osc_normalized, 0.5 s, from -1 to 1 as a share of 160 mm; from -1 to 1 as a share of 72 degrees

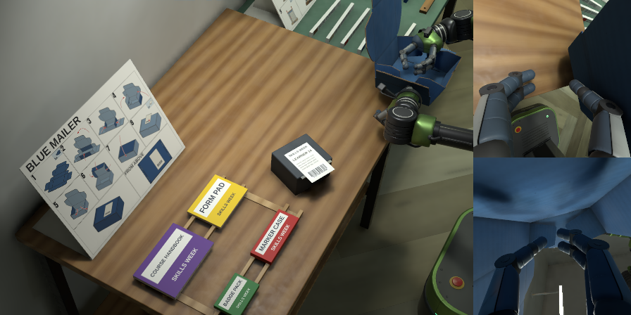R 520 -87 73, 1 100 -10, -99 2 16, 15, tips 0 -17 145, 12 16 147, -12 16 146. L 505 111 88, 44 -53 -73, -25 -85 47, 53, tips 0 36 146, 12 -34 147, -12 -34 147. Base. Camera 159 1466 1444, 34 -55 -76, -85 -53 0

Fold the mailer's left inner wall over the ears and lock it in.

[-0.023, 0.024, 0.272, -0.001, -0.089, 0.000, -0.47, 0.000, -0.271, 0.002, 0.000, 0.265, 0.001, 0.000, 0.265, 0.002, -0.073, 0.294, -0.055, 0.080, -0.196, -0.007, -0.47, 0.000, 0.119, 0.000, 0.000, -0.124, -0.001, 0.000, -0.125, 0.000, 0.000, 0.000, 0.000]
